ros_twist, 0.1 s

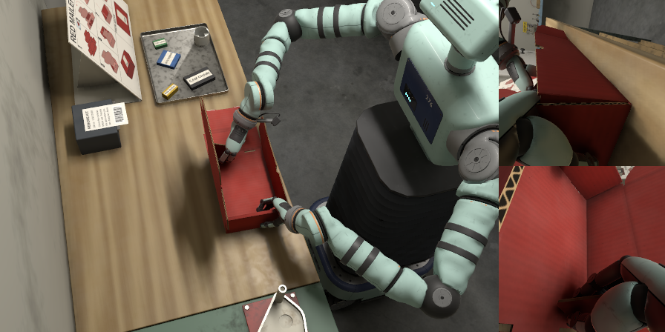R 570 -98 19, 24 -17 -95, 62 78 2, 0, tips 10 36 103, 18 45 104, 4 51 104. L 530 120 26, 56 -7 -83, 3 100 -7, 13, tips 7 -29 105, 17 -54 104, 3 -55 104. Base. Camera 798 652 1216, -20 -50 -85, -96 28 6

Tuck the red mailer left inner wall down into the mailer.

right_twist: {linear: {x: 0.001, y: -0.004, z: -0.002}, angular: {x: 0.00, y: 0.00, z: 0.00}}
right_gripper: {position: 0.000}
right_thumb: {thumb_x: 0.000, thumb_y: 0.000, thumb_z: 0.000}
right_index: {index_x: 0.000, index_y: 0.000, index_z: 0.000}
right_middle: {middle_x: 0.000, middle_y: 0.000, middle_z: 0.000}
left_twist: {linear: {x: -0.001, y: -0.005, z: -0.006}, angular: {x: 0.00, y: 0.00, z: 0.00}}
left_gripper: {position: 0.031}
left_thumb: {thumb_x: 0.026, thumb_y: 0.122, thumb_z: -0.009}
left_index: {index_x: 0.000, index_y: -0.061, index_z: 0.000}
left_middle: {middle_x: 0.000, middle_y: -0.071, middle_z: 0.001}
cmd_vel: {linear: {x: 0.000, y: 0.000}, angular: {z: 0.00}}
